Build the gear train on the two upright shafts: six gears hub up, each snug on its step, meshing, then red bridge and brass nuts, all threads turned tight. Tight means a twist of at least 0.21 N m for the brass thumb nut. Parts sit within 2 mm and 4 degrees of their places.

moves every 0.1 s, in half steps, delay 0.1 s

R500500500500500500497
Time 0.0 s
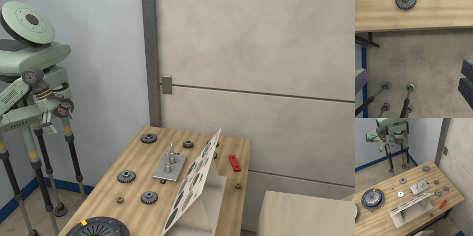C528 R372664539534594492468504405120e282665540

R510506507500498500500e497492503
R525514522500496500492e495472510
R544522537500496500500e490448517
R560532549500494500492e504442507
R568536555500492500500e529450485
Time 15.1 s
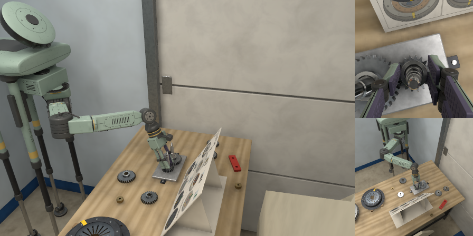C528 R485714537535592480449501414039e378654523

hold
hold
hold
hold
R500488500
R500464500
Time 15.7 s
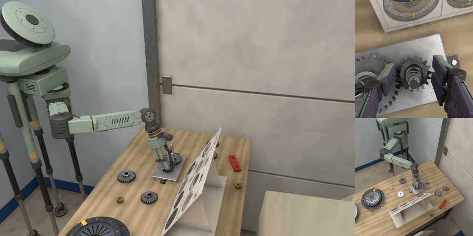C528 R485714537535592480449500414052e378654523

R500436500
R500412500
R489404497
R467410495501502502500e473462501
R440442488501506504500e454474492
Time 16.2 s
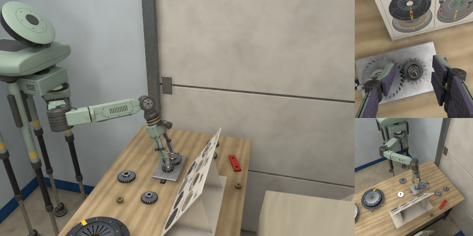C528 R484696537535592480449501414053e376646524

R414482483502510506500e430488482
R401520482504510505500e417502478
R401544482503510503500
R408558483503508503500
R412566484504508505500
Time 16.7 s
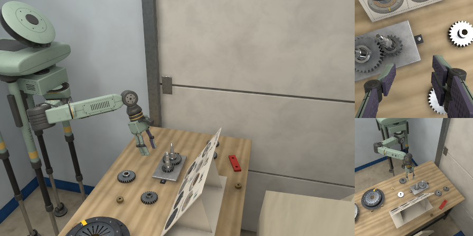C528 R462693533531593479443500418052e357643520

R415568485504508505500
R421564487502508506500
R433554490502508506500
R452538491
R474522495502502501500
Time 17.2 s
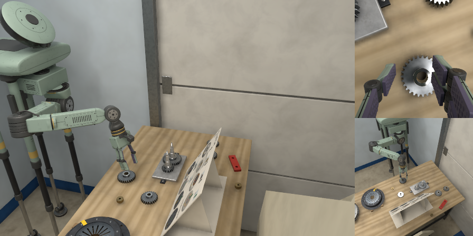C528 R441710529526594479437500422053e338650517

R491508498
hold
R500500500
hold
R500508500500500500494
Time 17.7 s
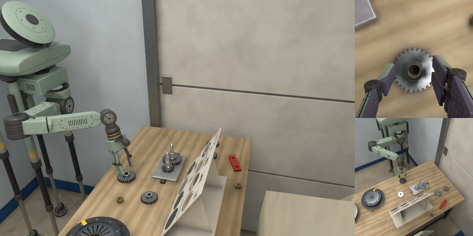C528 R437713528525595479436500423053e334651517

R499524498
R499532498498500501489
R500528500
R501520502500500500469
R500512500
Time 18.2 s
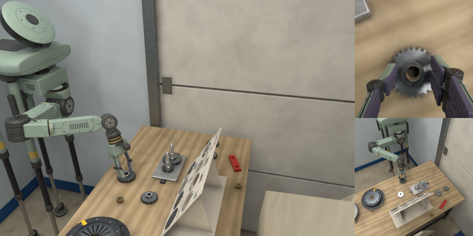C528 R437718528525595479436499423048e335653517

hold
hold
hold
hold
R500478500
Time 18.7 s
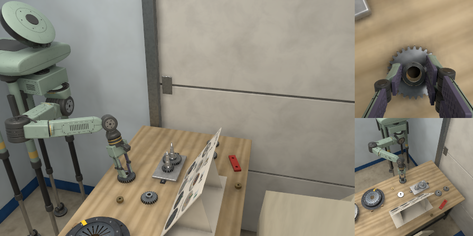C528 R437720528525595479436500423034e335654517

R504452499
R518422503500498500500
R533406507500494500500
R557412511499490498500
R577428513498486499500
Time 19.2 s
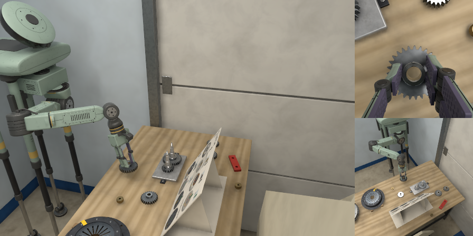C528 R441705528524595480438500422034e338648518

R586436517498486499500
R590440516500486500500
R592450515499484498500
R596460516499484498500
R592478517499486498500
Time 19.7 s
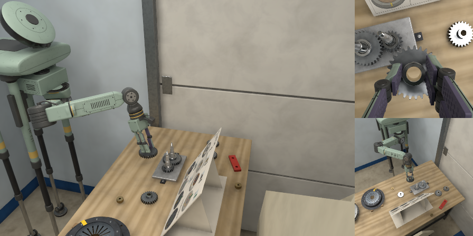C528 R467688533527595484450499413034e361641521

R590492518499488498500
R570500513499492498500
R546502510499496498500
R520500503
hold
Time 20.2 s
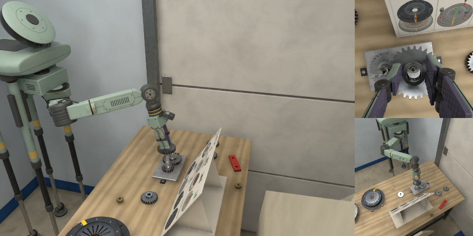C528 R486687537529595486458500409034e380642527

hold
hold
R500514500
R498532501500498500500
R498550501
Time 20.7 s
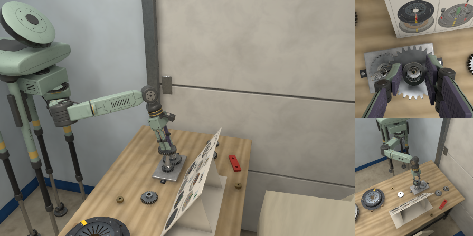C528 R486688537529595486457500410034e380643527

R498558499
R498548501
R498532501
R498520501
R500518500
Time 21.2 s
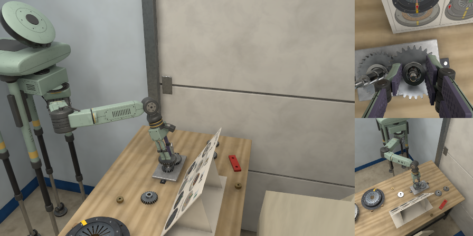C528 R486703537529595486458500409034e380649525

R500520500
R500524500
R498518501
R498512501
R500504500
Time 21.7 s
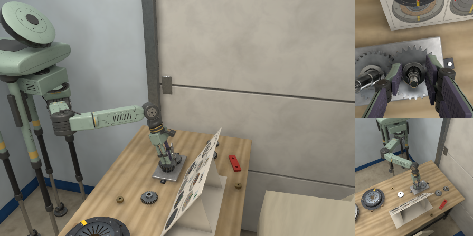C528 R486709537529595486458500409034e380652524

hold
hold
R500504500500500500512
hold
R500502500
hold
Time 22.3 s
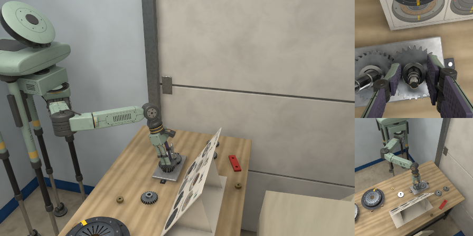C528 R486709537529595486458500409040e380652524

hold
hold
R500490500
R500468500
R500442500
R501418504e503470510
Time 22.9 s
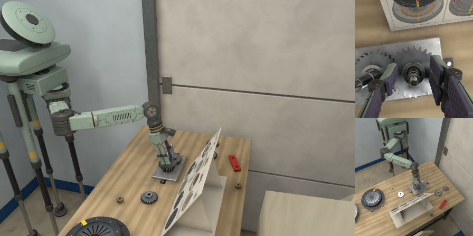C528 R486706537529595486458500409046e380651524

R503418524500496500503
R510438555498490501500
R515464581498486499505
R516486593499482498500
R516500599499480498500
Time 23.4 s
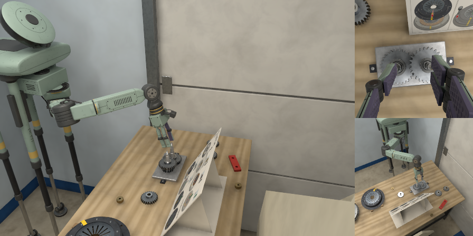C528 R487689547531594487464499407052e383643528

R515508598499482498500
R516514599501482498503
R516524599501482498500
R515534596501484498500
R513542590499484498500
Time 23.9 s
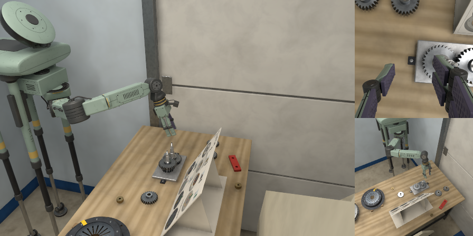C528 R491691575534594493481499402055e393643534

R515548587499484498500
R515552587501482498500
R514552584501484498500
R511548576501486498500
R509540566502488499500
